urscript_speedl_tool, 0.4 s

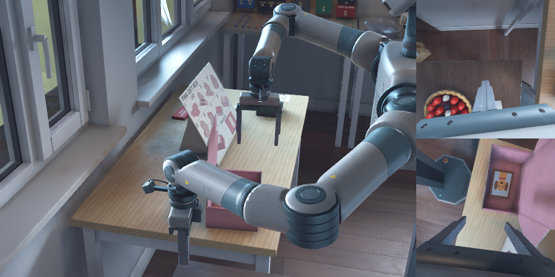R 170 817 1649, 0 100 0, -99 0 11, 113. L -56 867 1086, 0 100 0, 13 0 99, 0. Base. Camera 1000, 0 44 90, 100 0 0

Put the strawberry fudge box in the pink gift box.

speedl(in_tool([0.000, -0.002, 0.001, 0.00, 0.00, 0.00]), a=5) # right
rq_move(30) # right
speedl(in_tool([-0.001, 0.000, 0.001, 0.00, 0.00, 0.00]), a=5) # left
rq_move(247) # left
set_base([0.023, -0.096, 0.069])
